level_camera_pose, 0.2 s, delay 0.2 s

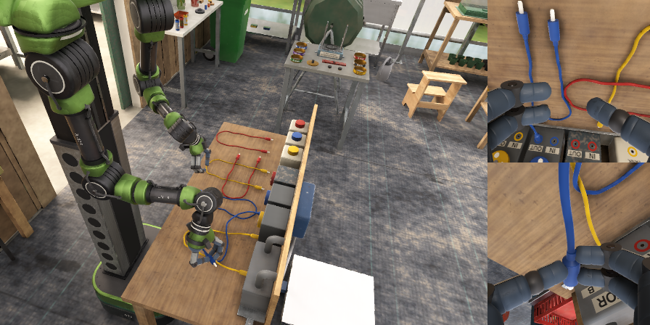R -37 959 569, 28 96 -8, 72 -16 67, 6, tips 0 -9 125, 12 13 131, -12 14 131. L -94 956 1006, 29 93 -21, 36 10 93, 31, tips 0 25 129, 12 -23 130, -12 -23 130. Base. Camera 1895, 5 67 74, 100 -8 0
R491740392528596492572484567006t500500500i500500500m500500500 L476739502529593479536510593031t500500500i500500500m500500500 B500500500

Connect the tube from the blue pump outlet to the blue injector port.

R503753380523597496525498597000t500517487i500483489m500482488 L476739502529593479536509593031
